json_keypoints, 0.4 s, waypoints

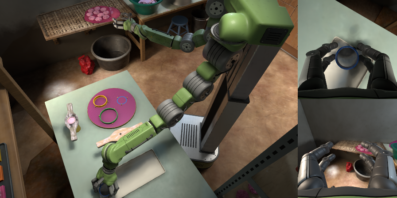R 708 -410 281, 86 -52 0, -52 -86 0, 69, tips 18 -43 147, 18 43 146, -18 42 146, -18 -42 146. L 516 684 43, 18 47 -86, 93 -36 0, 48, tips 18 32 146, 18 -31 146, -18 -39 147, -18 39 147. Base. Camera 264 848 1071, 10 -59 -80, -98 -17 0
{"right": {"points": [605.4, -348.0, 281.8, 731.2, -371.9, 281.2, 684.8, -448.4, 281.6], "thumb": [18.4, -42.9, 146.5], "index": [18.4, 42.6, 146.4], "middle": [-18.4, 42.3, 146.4], "ring": [-18.4, -42.4, 146.4]}, "left": {"points": [494.0, 626.9, 146.4, 547.2, 671.4, 42.8, 484.0, 695.6, 42.9], "thumb": [18.4, 32.2, 146.2], "index": [18.4, -31.4, 145.9], "middle": [-18.4, -39.4, 146.9], "ring": [-18.4, 38.8, 146.6]}, "base": [0.0, 0.0, 0.000]}

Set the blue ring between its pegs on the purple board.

{"right": {"points": [604.9, -348.5, 282.1, 730.8, -372.2, 281.5, 684.1, -449.2, 281.7], "thumb": [18.4, -43.1, 146.5], "index": [18.4, 42.9, 146.4], "middle": [-18.4, 42.7, 146.4], "ring": [-18.4, -42.8, 146.4]}, "left": {"points": [493.4, 627.0, 166.3, 550.7, 669.9, 62.6, 479.1, 697.3, 62.7], "thumb": [18.4, 36.2, 146.4], "index": [18.4, -36.8, 146.7], "middle": [-18.4, -33.9, 145.9], "ring": [-18.4, 35.0, 146.7]}, "base": [-0.1, 0.0, 0.000]}
